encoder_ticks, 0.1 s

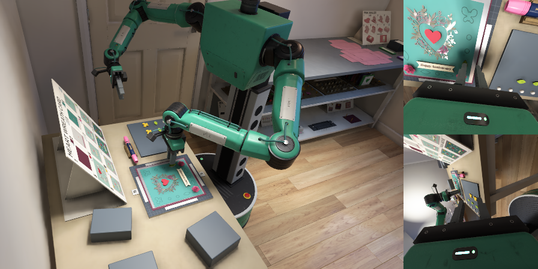R joints 35 79 -63 112 -36 34 1, 487 -282 944, 29 85 -44, -15 -41 -90, 31. L joints 61 36 -77 106 66 -92 48, 530 133 887, 0 0 -100, -32 -95 0, 20. Torso joints 691. Base. Camera 1092 727 1666, -61 -50 -62, -71 69 14
2442,2943,1335,3325,1643,2431,2056,31,2743,2455,1172,3254,2805,1004,2597,20,691,0,0,2048

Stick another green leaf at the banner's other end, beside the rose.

2442,2943,1335,3325,1644,2431,2055,31,2762,2439,1163,3274,2815,991,2516,20,691,0,0,2048
